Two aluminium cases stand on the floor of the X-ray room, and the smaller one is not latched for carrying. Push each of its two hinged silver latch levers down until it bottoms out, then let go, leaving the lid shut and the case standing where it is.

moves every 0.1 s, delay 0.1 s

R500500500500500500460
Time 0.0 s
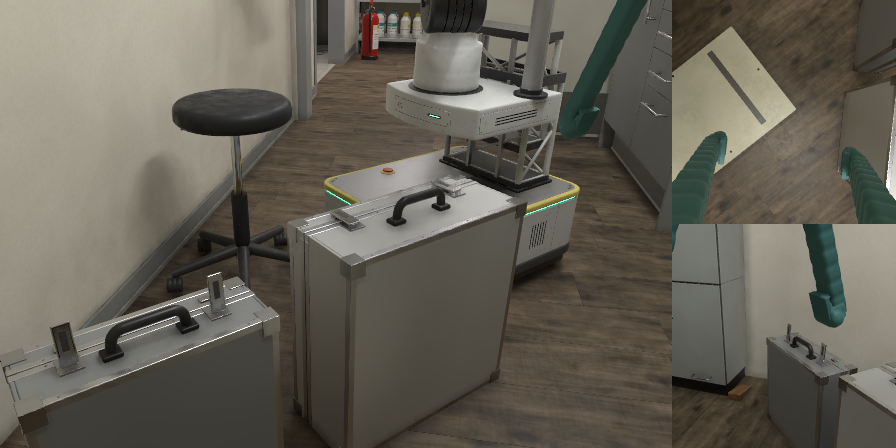C526 R601562429500600500442500582190e589407547

R491501501500497500460
R476503501500493500460
R463505502500490500500
R457506502500489500500
R454506502500487500460
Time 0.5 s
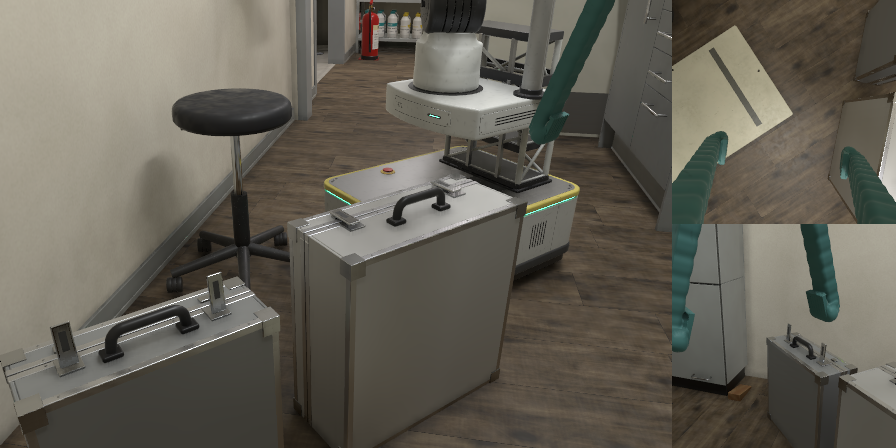C526 R587564429501600500432500573180e582407547

R451507503500486501460
R448508503500486501460
R448508503500485501460
R448509503500484501460
R449510503500483502460
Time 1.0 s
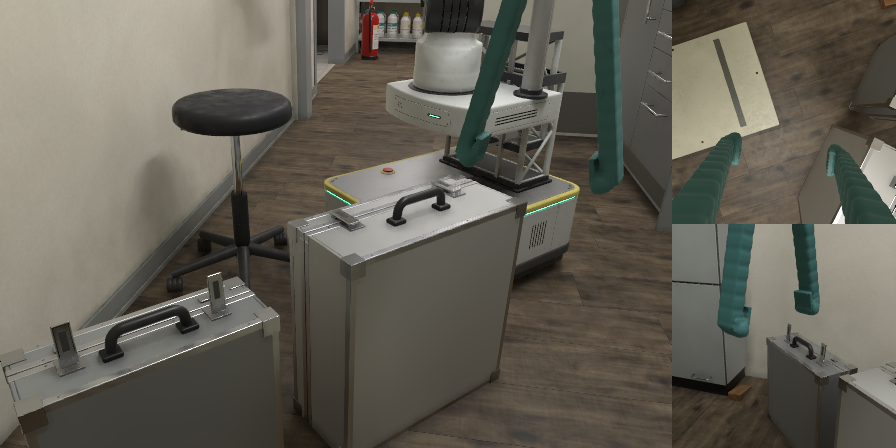C526 R561569430501600500414501552135e568408546

R448510503500483502460
R449509503500483501460
R449509503500482501460
R449510503499482501460
R449512504499482501460
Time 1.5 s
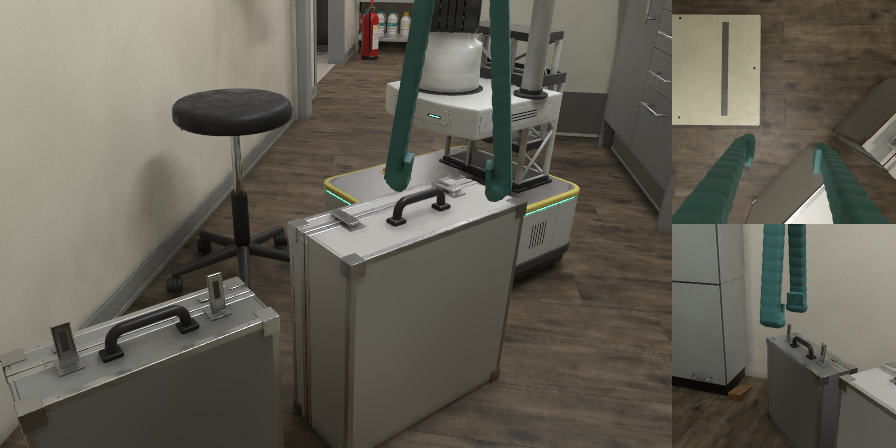C526 R533574431501600500402501521090e554411544

R449512504500482502460
R449513504500482502460
R449512504500482501460
R449513504499483501460
R450515504499483502460
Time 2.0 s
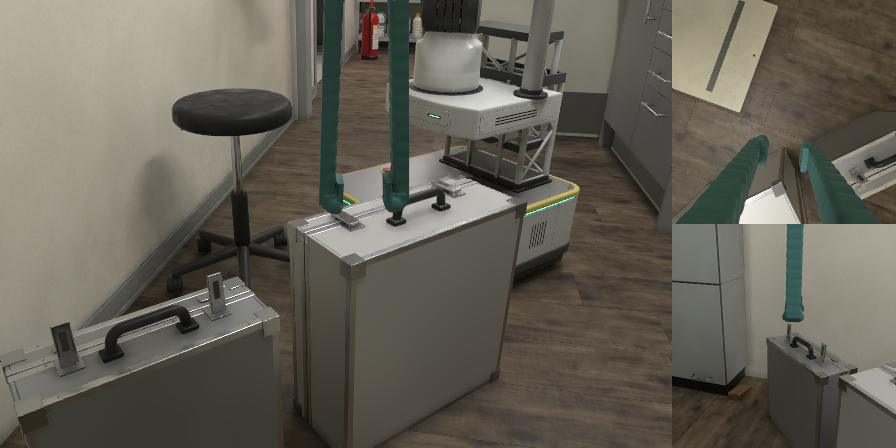C526 R506581433502600500401502488045e538417542

R451516505500483502460
R451516505500484501464
R452519505500485501500
R452519506499485502500
R456521506499486502500
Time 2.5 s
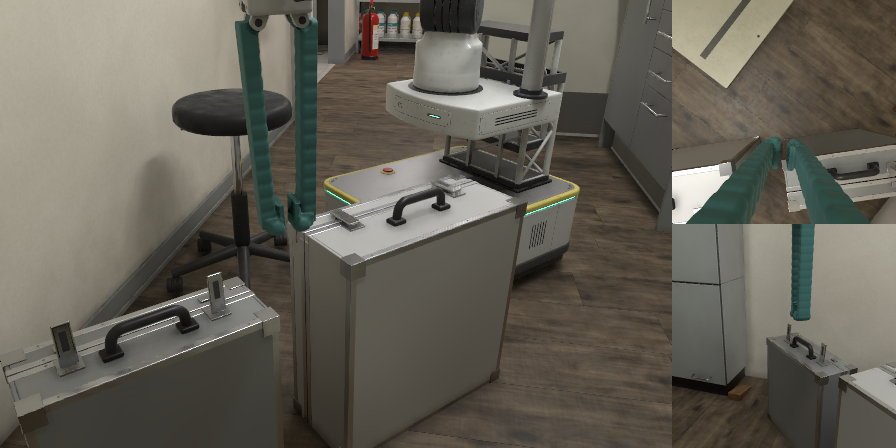C526 R480591435501600500409501459000e523426540

R461522507500487501500
R467522507500488501500
R473521506500489501500
R482514504499492502500
R492507502
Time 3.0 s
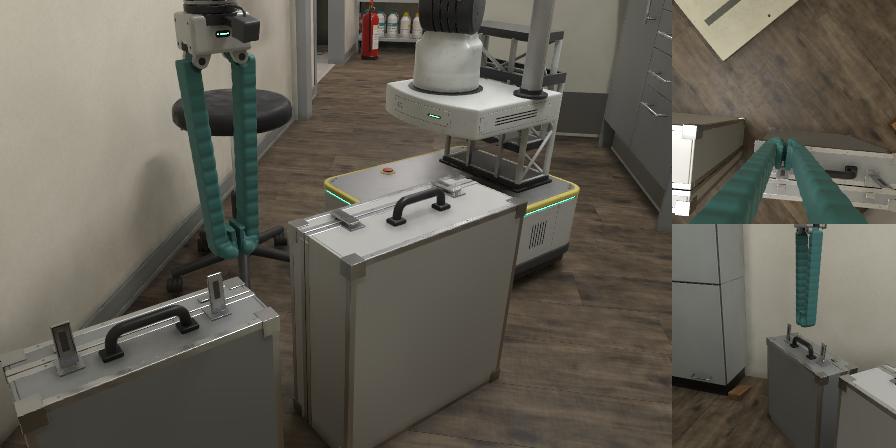C526 R463601438501600500419501441000e513433538

hold
hold
hold
R500513501
R499527504
